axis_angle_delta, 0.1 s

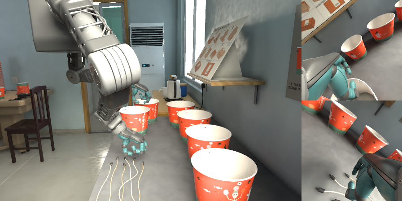R 244 -181 42, 1 0 -100, 99 -16 1, 11, tips 17 28 107, 18 65 108, 6 43 74, -10 40 66. L 347 123 191, 0 1 -100, -96 30 0, 12, tips 17 -28 106, 18 -65 108, 6 -44 74, -10 -41 66. Base. Camera 101 -958 453, 26 94 -21, 96 -27 -2

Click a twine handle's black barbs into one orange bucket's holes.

right position: 0.8 0.2 -1.0; rotation: -0.10 0.13 -0.99 1.5; gripper: 0.6; thumb: 0.0 0.4 0.0; index: 0.0 -0.3 0.0; middle: 0.0 0.0 0.1; ring: 0.0 0.0 0.1
left position: 0.0 0.0 0.0; gripper: 1.2; thumb: 0.1 0.0 0.1; index: 0.0 0.0 0.0; middle: 0.0 0.1 0.1; ring: 0.0 0.0 -0.1
base: 0.0 0.0 0.0
